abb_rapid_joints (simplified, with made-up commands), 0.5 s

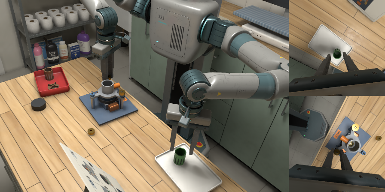R joints 127 20 -118 115 -62 65 161, 496 -54 101, 0 0 -100, 99 16 0, 26. L joints 101 58 -93 98 97 -95 68, 602 393 76, -1 0 -100, 46 -89 0, 52. Torso joints 619. Camera 1188 658 777, -63 -47 -62, -63 78 5
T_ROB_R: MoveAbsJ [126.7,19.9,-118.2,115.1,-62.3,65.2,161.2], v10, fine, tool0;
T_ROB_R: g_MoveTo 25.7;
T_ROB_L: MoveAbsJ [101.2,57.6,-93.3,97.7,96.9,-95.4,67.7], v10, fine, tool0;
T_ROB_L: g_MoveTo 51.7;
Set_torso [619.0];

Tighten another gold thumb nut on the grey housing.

T_ROB_R: MoveAbsJ [126.7,19.7,-118.2,115.1,-62.2,65.2,161.3], v10, fine, tool0;
T_ROB_R: g_MoveTo 40.7;
